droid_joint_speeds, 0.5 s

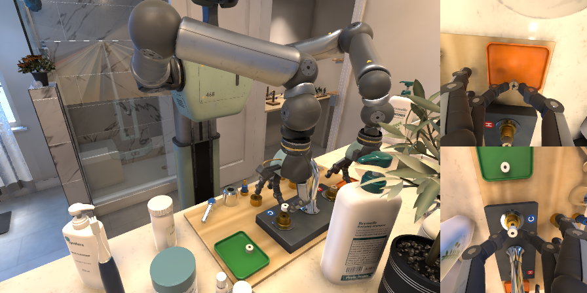R joints 112 17 -117 90 -71 23 -18, 558 -90 102, -3 0 -100, -100 0 3, 13, tips 0 -18 144, 23 77 145, 0 13 146, -23 78 145. L joints 112 30 -128 93 -64 19 -30, 564 219 48, -4 1 -100, 100 -1 -4, 12, tips 0 16 144, 23 -78 145, 0 -14 146, -23 -79 145. Torso joints 756. Base. Camera 863 -468 467, -77 48 -41, 53 85 -1

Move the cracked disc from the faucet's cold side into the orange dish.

[-0.04, 0.00, -0.01, 0.00, 0.02, -0.03, 0.01, 1.00, 0.000, 0.000, 0.000, 0.000, 0.000, 0.000, 0.000, 0.000, 0.000, 0.000, 0.000, 0.000, -0.05, -0.01, -0.01, -0.02, 0.03, -0.03, 0.00, 1.00, 0.000, 0.000, 0.000, 0.000, 0.000, 0.000, 0.000, 0.000, 0.000, 0.000, 0.000, 0.000, 0.000, 0.000, 0.000, 0.000]
